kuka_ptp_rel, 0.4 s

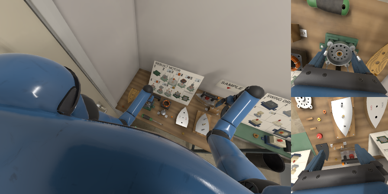R joints 19 28 82 0 -110 -19, 567 -382 212, 0 0 -100, 0 100 0, 94. L joints -8 1 91 0 -92 8, 442 168 50, 0 0 -100, 0 100 0, 77. Torso joints 817. Base. Camera 88 26 903, 41 19 -89, 42 -91 0

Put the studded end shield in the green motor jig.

L: PTP_REL {A1 0.13, A2 0.06, A3 -0.78, A4 0.01, A5 0.72, A6 -0.13}
L: GRIP(66.0)
